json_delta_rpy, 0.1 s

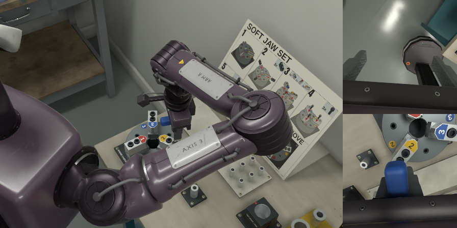R 420 -166 1041, 0 0 -100, 73 68 0, 19. L 495 346 1214, 0 0 -100, 0 -100 0, 110. Base. Camera -191 -500 1973, 55 31 -78, 51 -86 1

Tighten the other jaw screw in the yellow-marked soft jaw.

{"right": {"position": {"x": -0.4, "y": -0.4, "z": 0.2}, "rotation": {"roll": -0.1, "pitch": -0.1, "yaw": -11.4}, "grip": 0.00}}
